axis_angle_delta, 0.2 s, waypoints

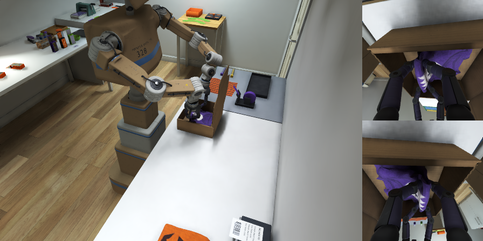R 387 -52 60, -12 30 -95, -99 -6 10, 2, tips 0 -7 145, 0 12 149. L 386 63 59, -12 -31 -94, 99 -7 -10, 3, tips 0 6 146, 0 -13 149. Base. Camera 734 -1075 947, -29 71 -64, 93 38 0

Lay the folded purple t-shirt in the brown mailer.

right position: -0.6 0.0 -0.9; rotation: -0.02 1.00 0.03 3.2; gripper: 0.0; thumb: 0.0 2.4 -1.4; index: 0.0 -4.1 -2.6
left position: -0.6 0.0 -0.8; rotation: 0.03 0.99 0.14 3.4; gripper: 0.0; thumb: 0.0 -2.4 -1.4; index: 0.0 4.0 -2.5
base: 0.0 0.1 0.0
